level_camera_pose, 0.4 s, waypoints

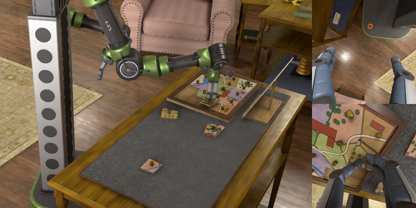R 286 967 1672, 0 100 0, -1 0 -100, 3, tips 0 -11 146, 12 11 147, -12 9 146. L -140 1087 2024, 16 99 -1, -99 16 4, 126, tips 0 75 145, 12 -74 147, -12 -74 147. Base. Camera 1826, 3 52 85, 100 -6 0
R572742668500600500499500400003t500500500i500500500m500500500 L465772756516599499401516504126t500500500i500500500m500500500 B500500500

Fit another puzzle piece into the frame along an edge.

R572743668500600500498500400000t500501500i500498499m500499500
